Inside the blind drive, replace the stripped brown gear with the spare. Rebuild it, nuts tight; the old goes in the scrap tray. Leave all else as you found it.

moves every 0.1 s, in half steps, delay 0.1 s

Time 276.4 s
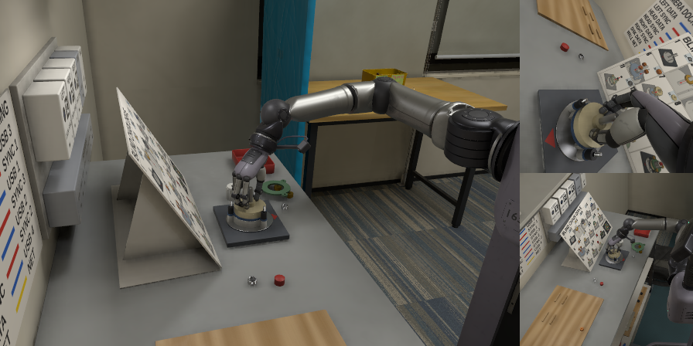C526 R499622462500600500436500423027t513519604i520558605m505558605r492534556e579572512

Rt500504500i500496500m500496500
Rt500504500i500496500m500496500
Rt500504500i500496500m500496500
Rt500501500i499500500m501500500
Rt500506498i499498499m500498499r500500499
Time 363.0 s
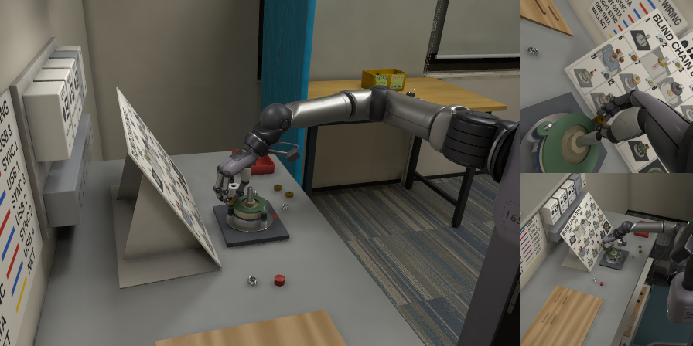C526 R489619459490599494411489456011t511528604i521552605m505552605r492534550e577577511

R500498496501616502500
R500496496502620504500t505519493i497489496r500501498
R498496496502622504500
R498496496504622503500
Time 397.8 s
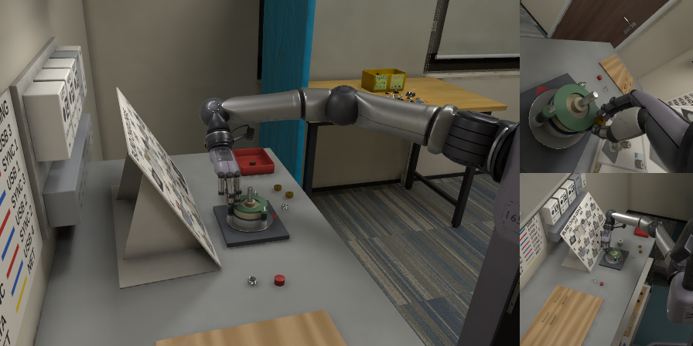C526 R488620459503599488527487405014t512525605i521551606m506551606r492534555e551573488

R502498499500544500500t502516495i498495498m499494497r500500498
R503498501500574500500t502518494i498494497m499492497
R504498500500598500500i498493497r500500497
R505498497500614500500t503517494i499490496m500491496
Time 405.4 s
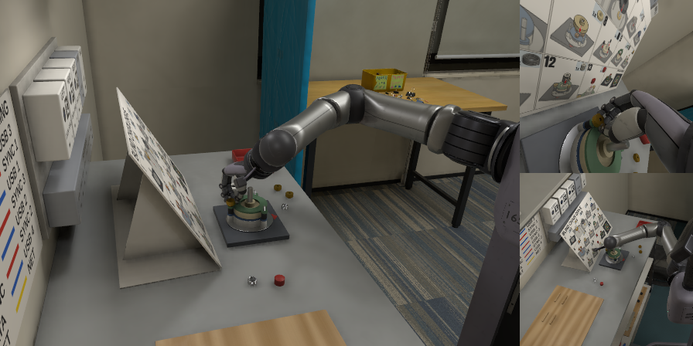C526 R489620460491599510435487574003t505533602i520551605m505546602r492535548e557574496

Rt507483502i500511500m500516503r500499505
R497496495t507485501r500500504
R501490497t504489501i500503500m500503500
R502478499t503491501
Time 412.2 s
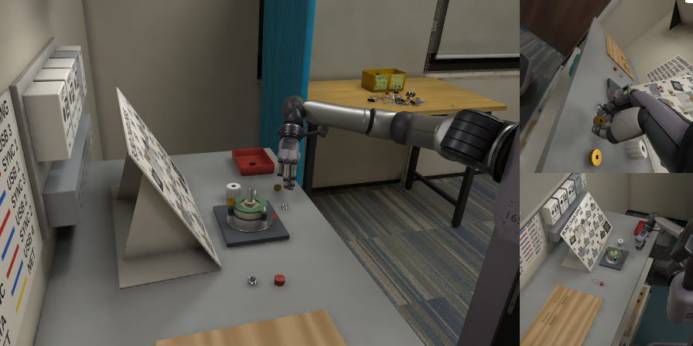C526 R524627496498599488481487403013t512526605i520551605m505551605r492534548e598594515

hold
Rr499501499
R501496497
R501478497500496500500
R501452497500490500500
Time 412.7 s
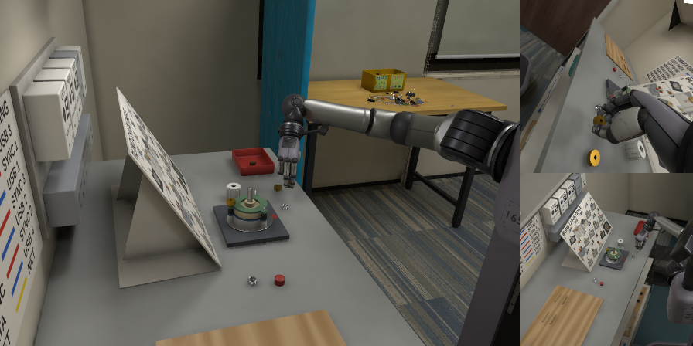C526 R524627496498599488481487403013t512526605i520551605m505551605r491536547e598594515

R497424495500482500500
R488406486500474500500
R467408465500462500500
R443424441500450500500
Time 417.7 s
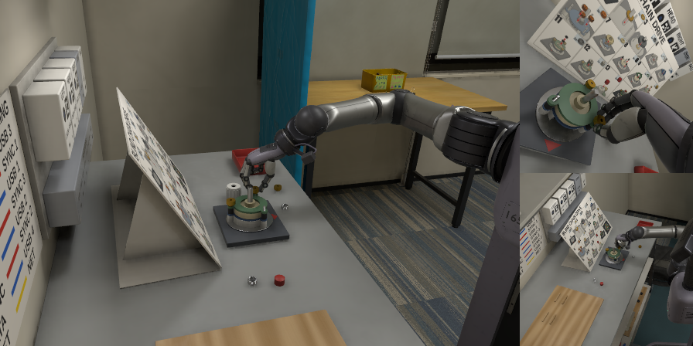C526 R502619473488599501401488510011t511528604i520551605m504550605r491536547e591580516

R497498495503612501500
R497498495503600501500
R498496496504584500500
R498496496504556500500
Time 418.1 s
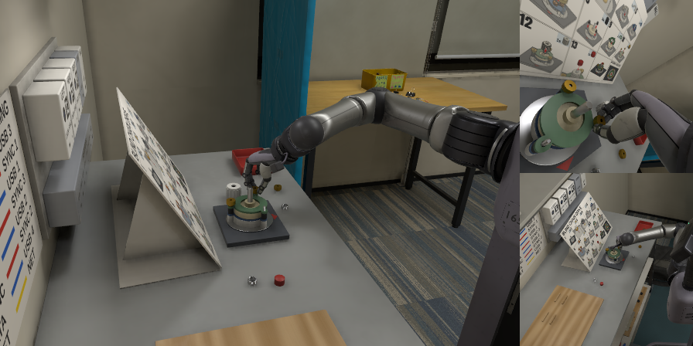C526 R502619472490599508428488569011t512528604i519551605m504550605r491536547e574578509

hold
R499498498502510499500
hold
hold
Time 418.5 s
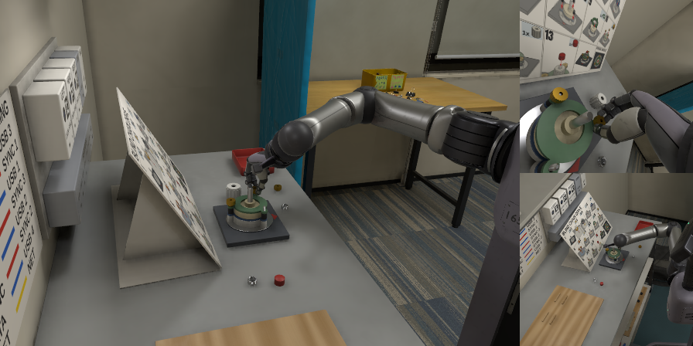C526 R502619472492599511447487584011t512527604i519551605m504550605r491536547e568577505

R499498498502498499500t505516495i499489497m500493497
R499496498502492499500t502506499i500496499m500497499
R499492498502470499500t500499500i500501500m500501500
R499488498502444499500t500498500i499502500m500502500
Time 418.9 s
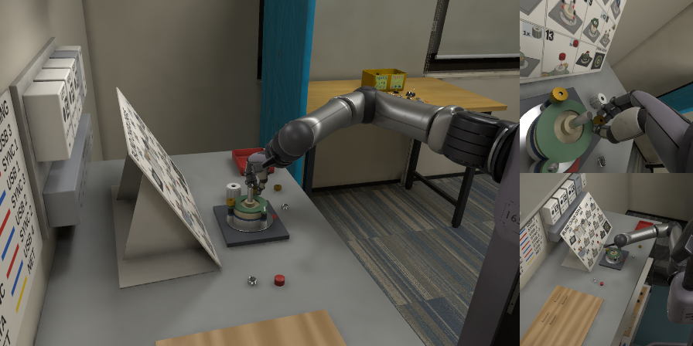C526 R502619472492599510445487583012t512526605i520552606m504550605r491536547e568577505

R502486499500414500500t500498500i499503500m500503500
R504486500500396500500t500497500i500504500m500504500
R504490503500384500500t500495500i500505500m500507500r500499503
R504494503500380500500t501496500m501505500r500499504e597512532
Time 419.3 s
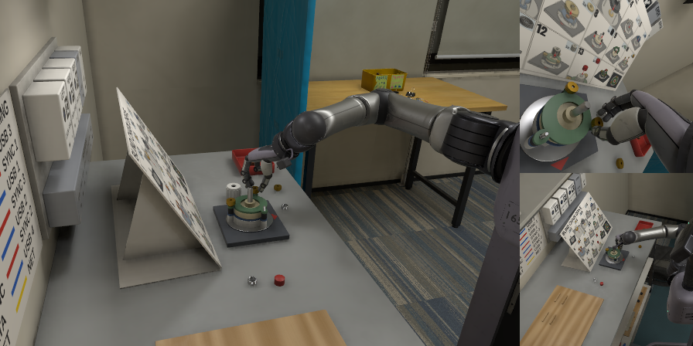C526 R502617472489599505412488546019t512523605i519555606m504554605r491536547e579579512

R501496502500380500500r500499504
R501498502500382500500r501499505
R499498503499386503500
R497498504499388503500r500499504
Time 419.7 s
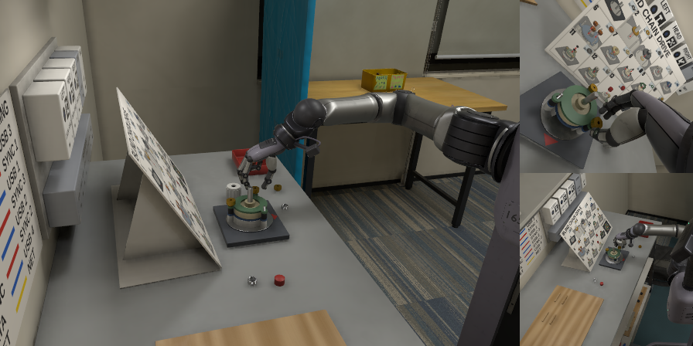C526 R502617472489599498403489477026t513520605i519558606m505558605r492534553e593581516

R496498502498388501500
R496498500498384501500r500500501
R497498499498380501500
R496496497498378501500
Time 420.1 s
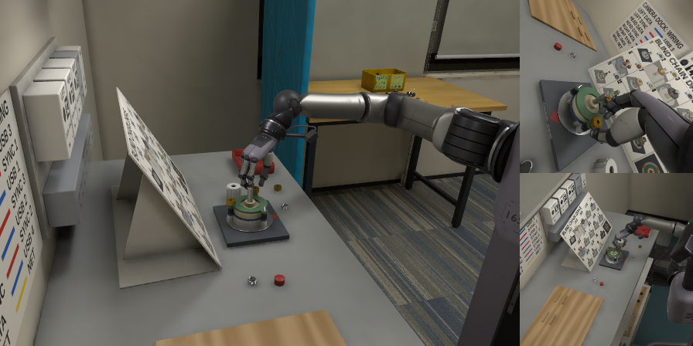C526 R502617473493599491439488422026t513520605i519558606m505558605r492534555e590582515

R498500496498378501500
R498504496498378501500
R498508496498388501500
R498510496500400500500
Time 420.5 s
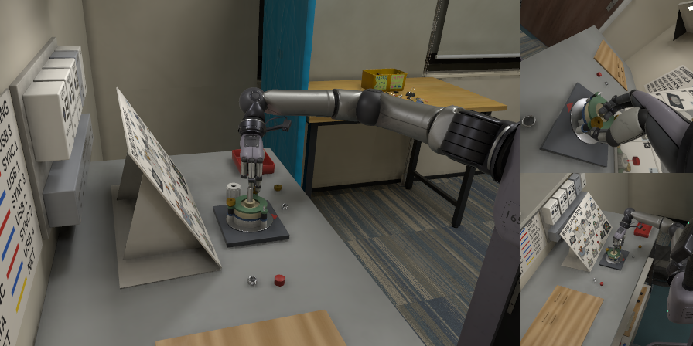C526 R501617473501599487506487401026t513520605i519558606m505558605r492534555e572579508

R498508496500430500500
R501504497500462500500
hold
hold
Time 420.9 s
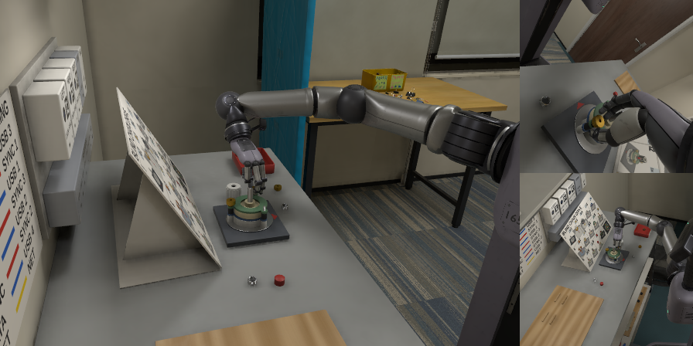C526 R501619472506599488543486411026t513520605i519558606m505558605r492534555e559574498

hold
R502500499503500501500t500503500i501497500m500498500
Rt500506500i501494500m500495500
R502500499503502501500m500495500
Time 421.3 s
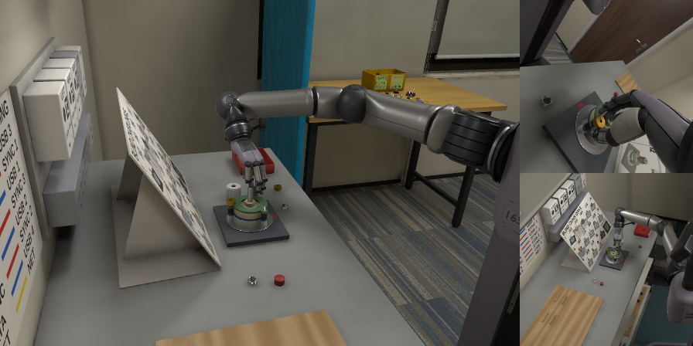C526 R501619473506599488544487411023t513521605i520557606m505557605r492534555e559574498

R502500499500504500500t500505500i500494500m500495500
R502498499500504500500t500501500i500494500m500495500
R502498499500508500500i500494500m500495500
R502498499500524500500t500503499i499497499m500499499
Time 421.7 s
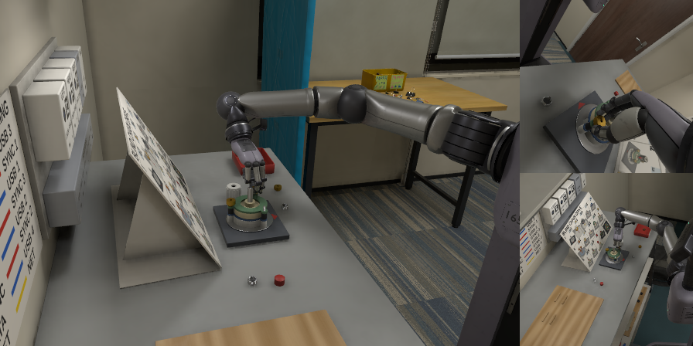C526 R501619473506599489542487410015t512524605i521551606m505552606r492534555e559574498

R502500499500546500500t501512497i498495498m500497498r500500499
R503500501501578502500t502520493i498492496m500493496r500500497
R503500501501602502500t503523491i498489495m500490495
R504498498500618500500t503521492i498488496m499489495
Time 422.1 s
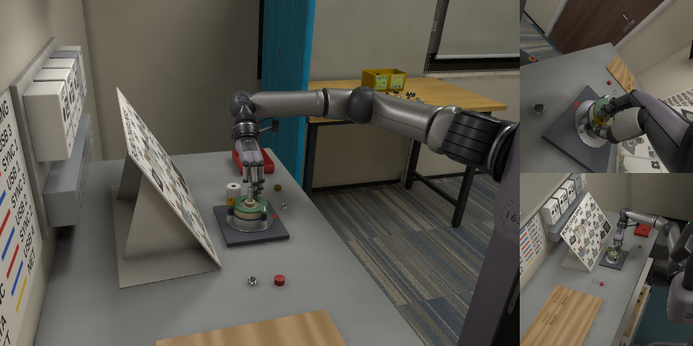C526 R501619473502599488512488401011t512527604i520550606m505552605r492534553e566577504

R504498498498624501500m499489495r500500498
R503498496498626501500i497489496r500500498
R503498496499624503500t505520493r500500498
R503496496498618501500
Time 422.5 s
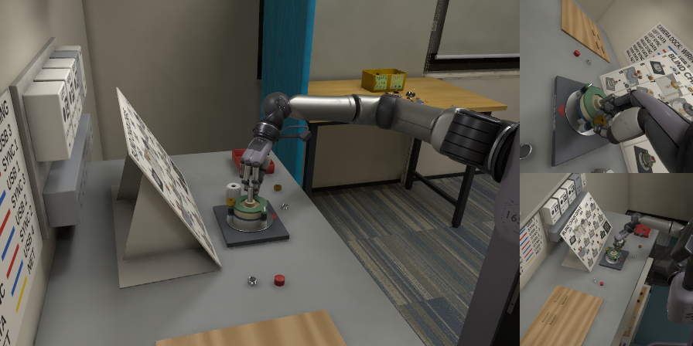C526 R502619473494599491443489419010t511528604i521549606m504551605r492534551e585583514

R502498495498612501500r500500498
R502498495498610501500e518490504
R500498496499612503500
R500498496499616503500i497488495r500501498
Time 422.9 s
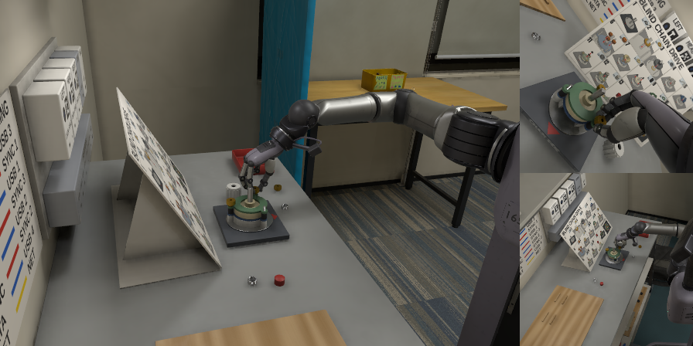C526 R502619473489599497405489472010t511528604i521550606m504551605r492534549e595580516

R497498495501620502500
R497496495501624502500
R498496496501626502500
R498496496501618502500t506520492r500501500
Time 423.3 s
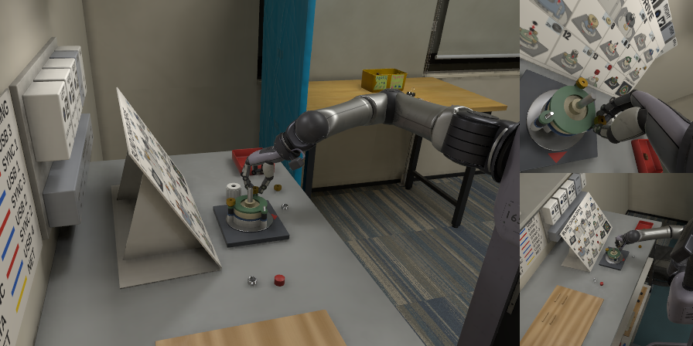C526 R502619472489599504409488541010t511528604i521550605m504551605r492535547e586580514

R499496498503604501500
R499496498502576499500
hold
R500496500502518499500
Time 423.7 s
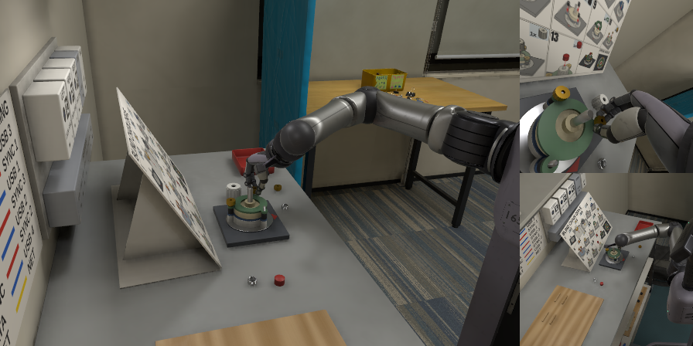C526 R502619472492599509445488583010t511528604i520550605m504551605r492536547e569577506

hold
hold
hold
R502496499502498499500t503511497i499494498m500495498
R502496499502494499500t500501500i500499500m500499500
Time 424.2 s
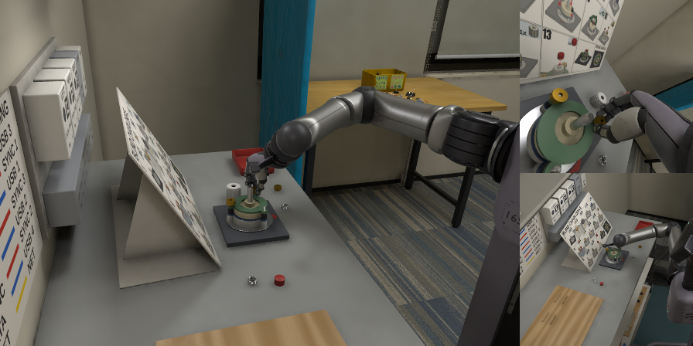C526 R502619472493599510449488585010t512527604i520549605m504550605r492536547e567577505

R502492499500472500500t500499500i500502500m500502500
R502488499500444500500t500498500i500503500m500503500
R502484499500414500500t500497499i500504499m500504499
R503484501500394500500t501494500i500507500m500507500r500499502
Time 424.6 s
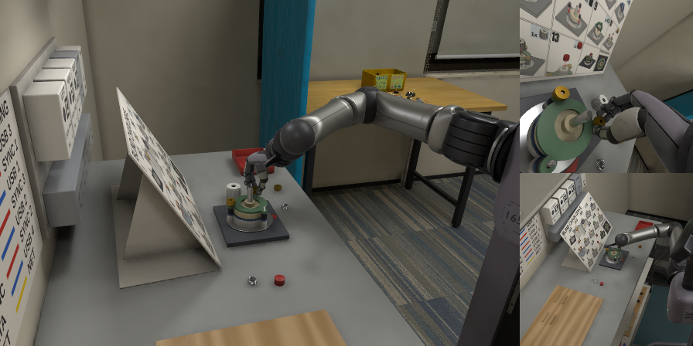C526 R501619472492599509437488577015t512525605i521552606m504553605r492536547e571577507

R504488503500384500500t501495500i499506500m501505500r500499504
R504494503500380500500t501497500r500499504e604514537
R503498501500382500500r500499505
R501498502498382501500r500499504
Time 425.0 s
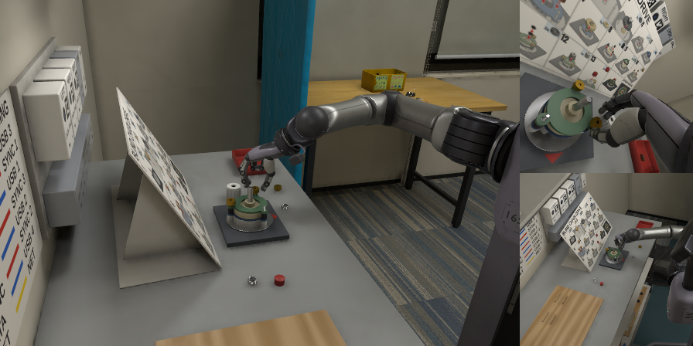C526 R502617472489599503403489523026t512520605i520558605m505559605r492535551e587581515

R498496501498384501500
R496496502496386502500r500500502
R496496502496384502500
R496498500496382502500
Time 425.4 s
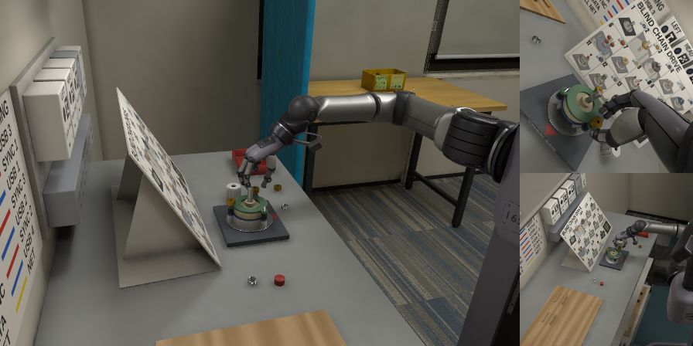C526 R502617473491599495411489456026t513520604i520559605m505559605r492534555e594581516

R497498499497378504500
R496498497499378503500
R498500496499378503500
R498504496498380501500
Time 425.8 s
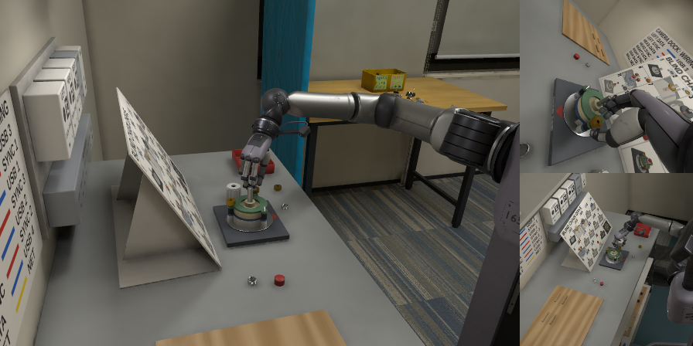C526 R502617473496599489461488409026t513520604i520559605m505559605r492534555e582582513

R498508496498388501500
R498510496500402500500
R498508496500432500500
R501504497
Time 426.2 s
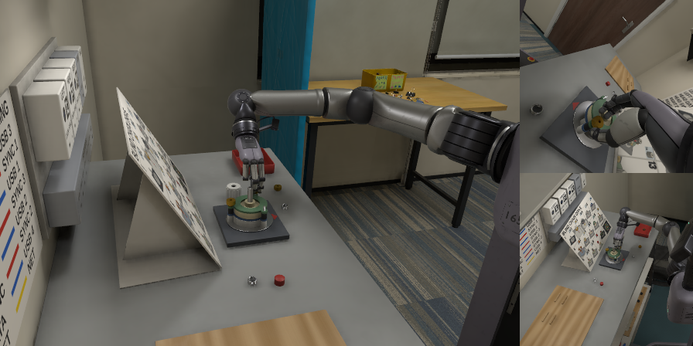C526 R501618473504599487527487405026t513520604i520559605m505558605r492534555e564576502

hold
R503500501503498501500
hold
hold
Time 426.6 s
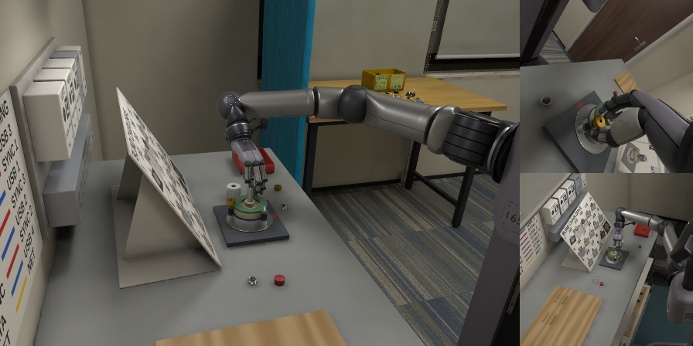C526 R501619473506599488541487410026t513520604i520559605m505558605r492534555e560575498

R502498499500502500500t500502500i500498500m500498500
Rt500505500i500495500m500495500
R502500499500504500500
Rt500504500i500495500m500495500
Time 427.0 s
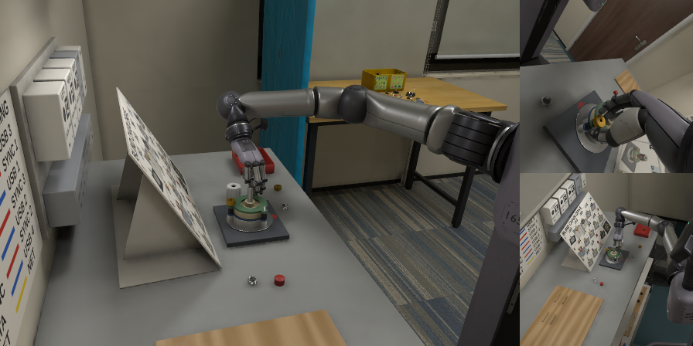C526 R501619473505599488541487410023t513521604i520557605m505557605r492534555e560575499

R502500499500504500500t500504500i500495500m500495500
R502498499500506500500i500495500m500495500
R502498499500524500500t500499500i500500499m500497500
R502498499500546500500t501507498i499496498m500497498r500500499
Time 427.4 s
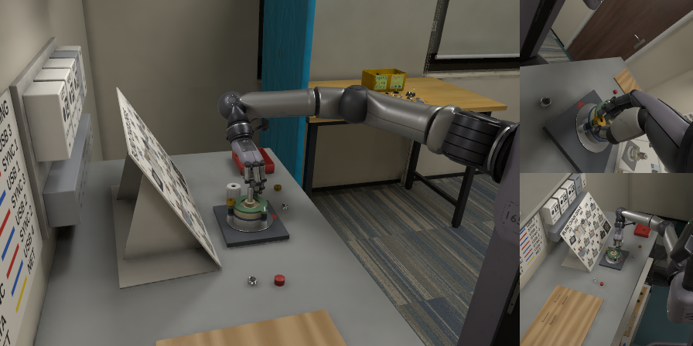C526 R501619473505599488539487409014t513525605i520552606m505551606r492534555e560575499

R504500500500576500500t502515495i498492497m500494497r500500498
R504498500500600500500t503521492i498489496m499491495
R504498500500616500500r500500498
R504496498501622502500i498489497r500500498
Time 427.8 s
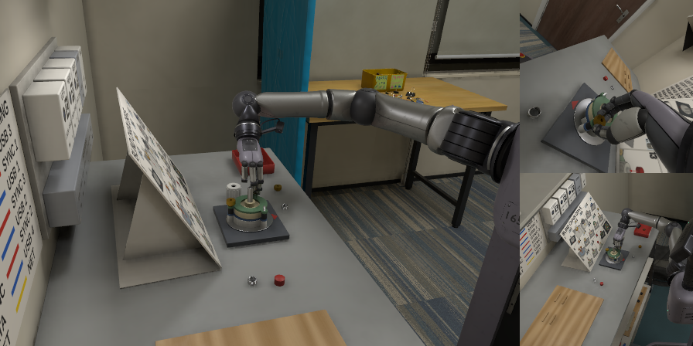C526 R501619473501599488502488401011t512527604i520552605m505550605r492534554e571579507

R504496498499624503500r500500498
R503496496499622503500i498488496r500500498
R503496496499616503500r500500498
R504496494499612503500
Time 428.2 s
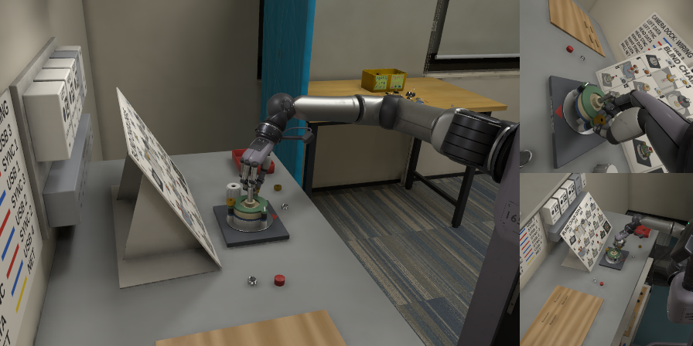C526 R501619473493599492435489425011t512528603i520552606m504550605r492534551e589583515

R504498494498610501500r500500498e518488504
R502498495498612501500
R500496496499616503500
R499496494501620502500r500501498
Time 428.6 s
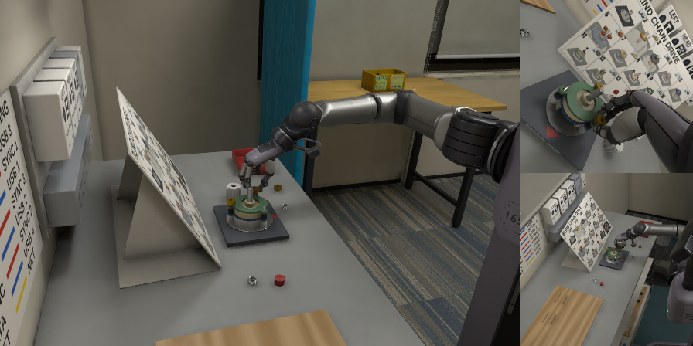C526 R502619473489599498403489481010t512528603i520552605m504550605r492534549e594581516

R499496494501624502500
R497496495501624502500
R498496496503614501500
R498496496503598501500r499501499
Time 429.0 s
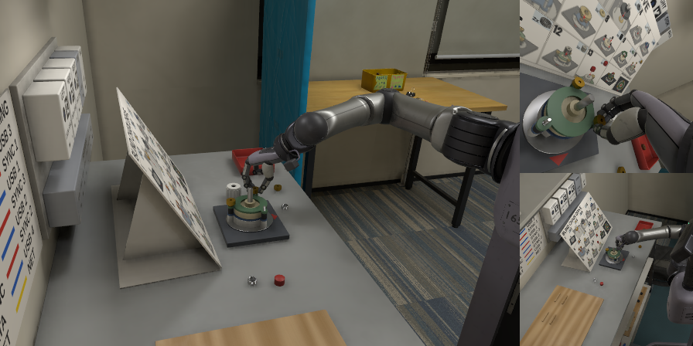C526 R502619473490599505414489549011t511528604i520551605m504550604r492535547e581579512

R498496496503570501500
hold
hold
hold
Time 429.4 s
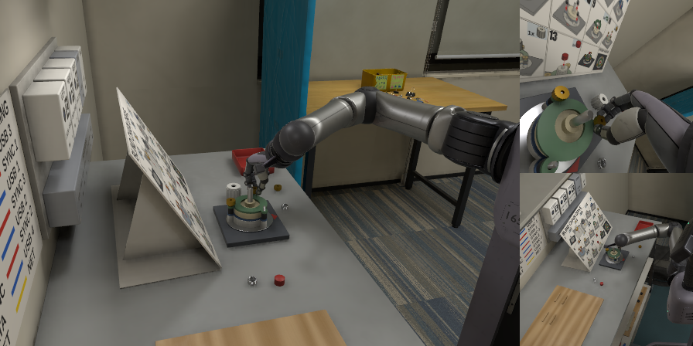C526 R502619472492599510445487583011t511527604i520551605m504550604r491536547e568577506

hold
Rt504514496i499492498m500494498
R499496498501494497500t501504499i500498499m500498499
R502492499501472497500t500499500i500501500m500501500
R502488499501444497500t500498500i500503500m500502500
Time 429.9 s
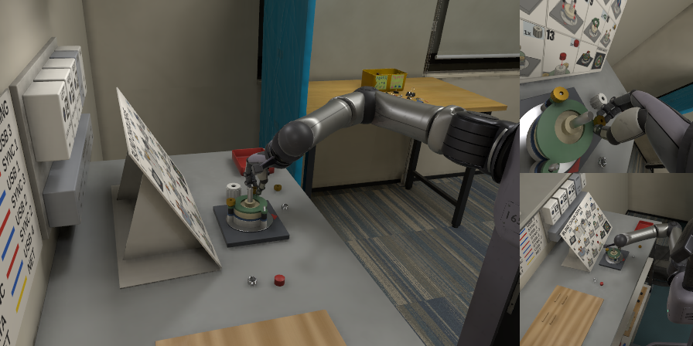C526 R502619472492599510445487583012t511526604i520551605m504550605r491536547e568577505

R502484499500416500500t500497500i500504500m500503500
R503484501500396500500t500496500i500505500m500505500
R504488503500384500500t501495500i500505500m500506500r500499504
R504494503500380500500t502497500m501505500r500499505
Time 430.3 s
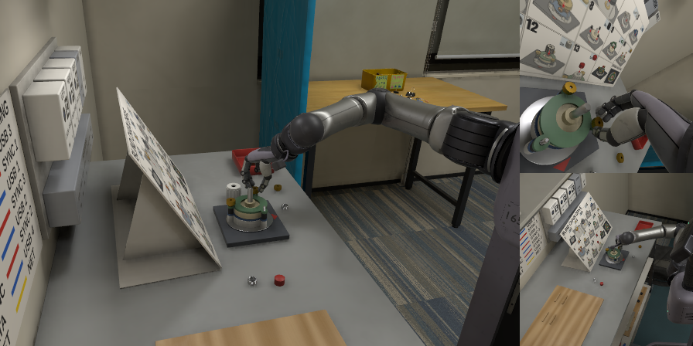C526 R501617472490599507416488553019t511523604i520555605m504554605r491536547e579579512

R503496501498380501500r500500506
R501498502498382501500r501499505
R499498503498384501500
R497498504498386501500r500499502
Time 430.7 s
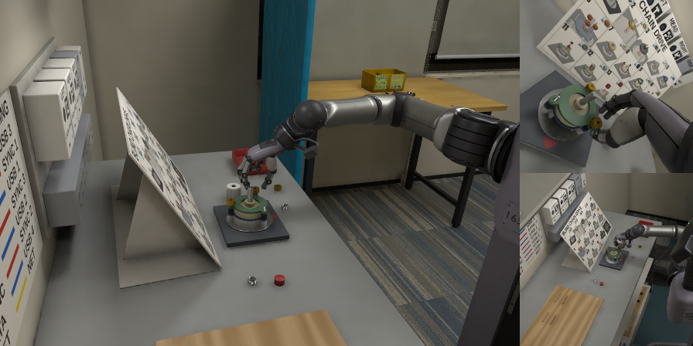C526 R502617472489599499402489485026t512520604i520559605m505558605r491535553e593582516

R496498502496384502500r500500501
R497498499496382502500r500500501
R496498497499378503500
R498498496499378503500
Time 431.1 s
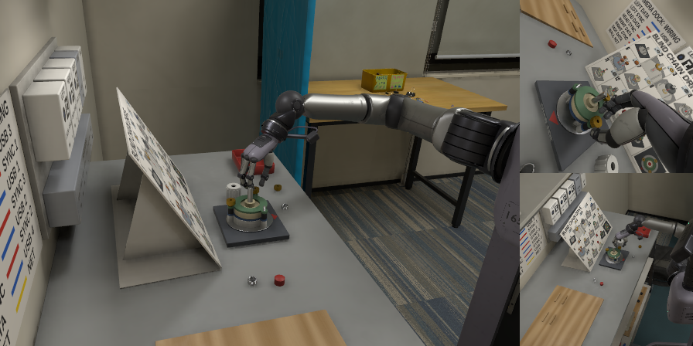C526 R502617473493599491433489426026t512520604i520559605m505559605r492534555e589584515

R498500496498378501500
R498504496498380501500
R496508497500388500500
R498510496500402500500
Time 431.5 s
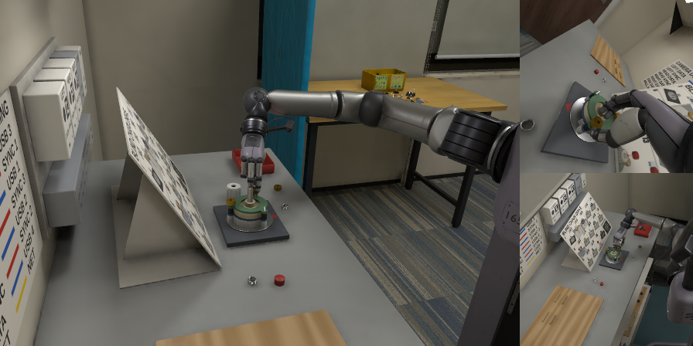C526 R502617473500599487499487401026t512520604i520559605m505558605r492534555e572579508

R499508498500432500500
R501504497
hold
hold
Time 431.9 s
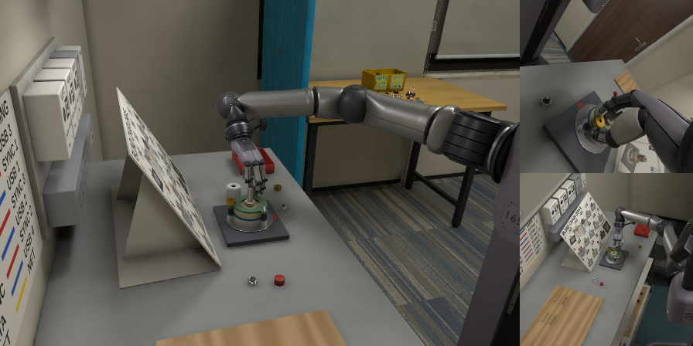C526 R501619473506599488543486411026t512520604i520559605m505558605r492534555e559574498

hold
R502500499t500501500i500497500m500498500
R502500499503502501500t500504500i500495500m500496500
Ri500495500m500496500
R502500499501504502500i500494500m500496500
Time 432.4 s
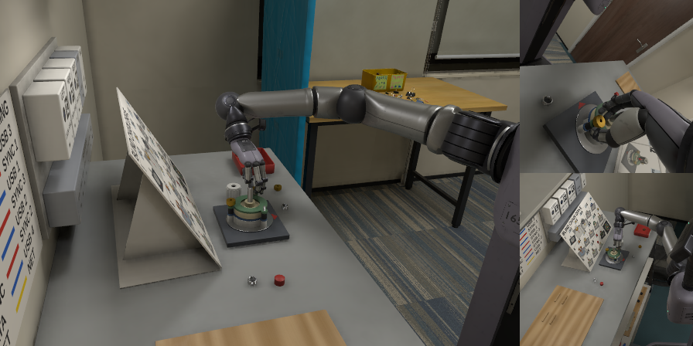C526 R501619473506599488544487411023t512521604i520556605m505557605r492534555e559574498

R502498499500504500500t500503500i500494500m500496500
R502498499500508500500i500494500m500496501
R502498499500524500500t500503500i499499499m500496500
R502500499500546500500t500498500i499500499m500495500
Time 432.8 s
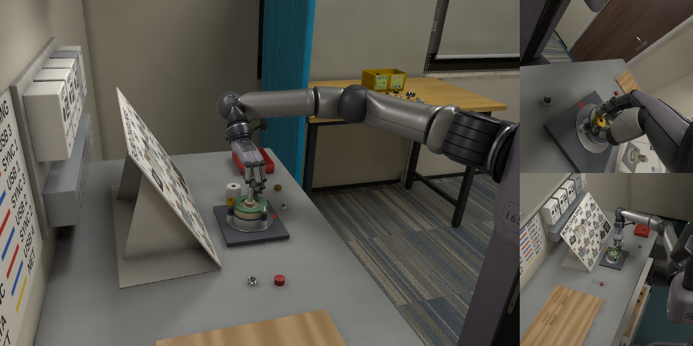C526 R501619473505599489542488410015t512524604i521551606m505552605r492534555e560575499

R503500501500578500500t501506498i498494498m500497498
R504500500500602500500t502514495i498489497m500493496r500500498
R504498500500618500500t502521493i498486496m499490494
R504498500498624501500t502519494r500500497
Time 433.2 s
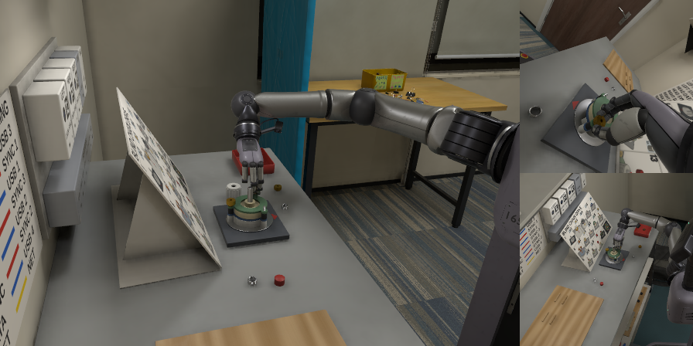C526 R501619473501599488504488401012t512526603i520550605m505551605r492534555e570579507

R504498498498626501500t503518494e609516543
R504496498499626503500m500491496r500500498
R503496496499620503500r500500498
R503498496499614503500t505517494r500500498e547486512
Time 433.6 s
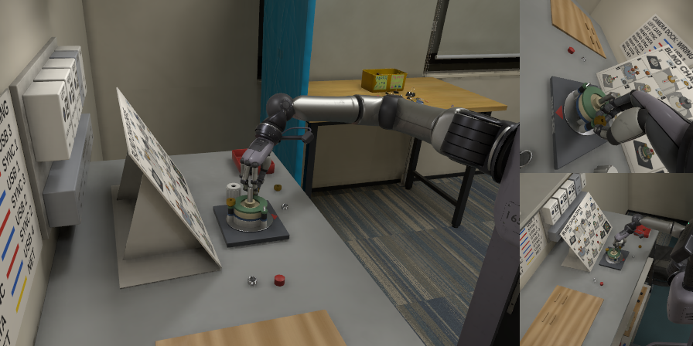C526 R502620473493599491436489424009t511528603i521549606m504550605r492534552e589583515

R503498496499610503500
R501498497501612502500i496488495r500500498
R500498496501616502500
R500498496501622502500
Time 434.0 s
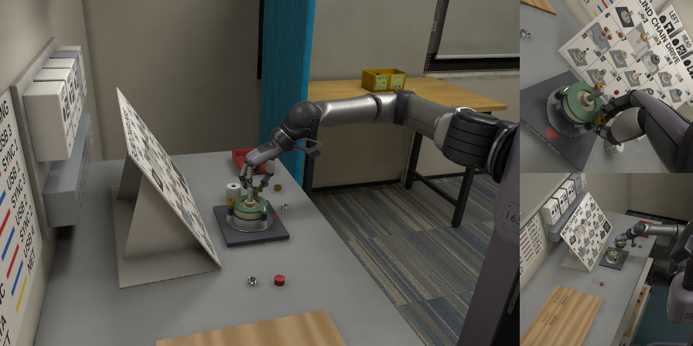C526 R502619473489599498403489480010t511528603i521549606m504550605r492534550e594581516

R498496496501624502500i498486494r500501498
R498496496501626502500
R499496498504618503500
R501496497504602503500
